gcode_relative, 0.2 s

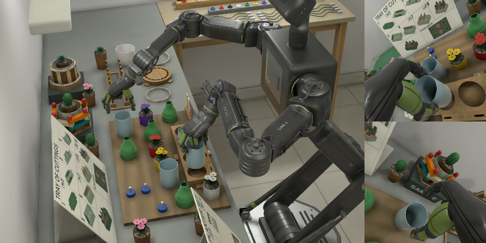R 639 -184 140, 0 0 -100, 99 -13 0, 80, tips 15 -1 125, 24 94 126, 6 94 126, -10 40 66, -21 39 59. L 421 128 157, 1 0 -100, -96 -27 -1, 57, tips 16 -7 125, 23 -79 126, 6 -80 126, -10 -42 58, -22 -41 53. Base. Camera 707 1524 1301, -14 -80 -59, -98 20 -4

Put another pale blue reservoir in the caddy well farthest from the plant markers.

T1 G91 G1 X0.0 Y0.0 Z0.0 A0.0 B0.0 C0.0 S80.9
T2 G91 G1 X-4.7 Y-2.5 Z-14.6 A-0.3 B-0.2 C-0.4 S42.6
